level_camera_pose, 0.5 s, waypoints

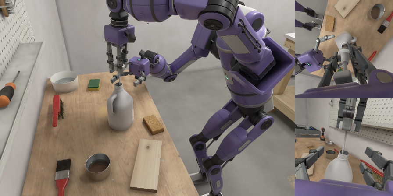R -104 490 827, -51 4 -86, -86 -1 51, 119. L -109 403 803, -5 100 2, -63 -2 -78, 35. Camera 732, 1 58 81, 100 -1 0
R474623457449504414414499551119 L473601451495600502437498422035

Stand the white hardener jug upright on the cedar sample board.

R472648454454530416412500548128 L471611451498600501437499422023
